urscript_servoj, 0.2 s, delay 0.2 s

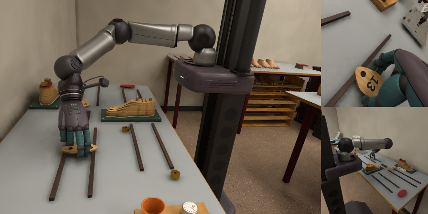R joints 15 91 73 77 -55 49 -58, 521 307 17, 0 -1 -100, -23 97 -1, 51, tips 15 13 125, 24 78 125, 6 78 125, -10 40 66, -21 39 59. Torso joints 698. Base. Camera 458 899 378, -25 -90 -35, -97 23 10
servoj([0.2660, 1.5858, 1.2729, 1.3398, -0.9629, 0.8579, -1.0136])
rq_move(121)
set_thumb([0.015, 0.013, 0.125])
set_index([0.024, 0.078, 0.125])
set_middle([0.006, 0.078, 0.125])
set_ring([-0.010, 0.040, 0.066])
set_little([-0.021, 0.039, 0.059])
set_torso([0.698])
set_base([0.000, 0.000, 0.0000])

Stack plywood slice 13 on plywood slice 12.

servoj([0.2875, 1.5452, 1.2869, 1.3787, -0.9486, 0.8705, -0.9907])
rq_move(166)
set_thumb([0.016, 0.032, 0.121])
set_index([0.023, 0.068, 0.124])
set_middle([0.006, 0.069, 0.123])
set_ring([-0.010, 0.040, 0.061])
set_little([-0.020, 0.040, 0.054])
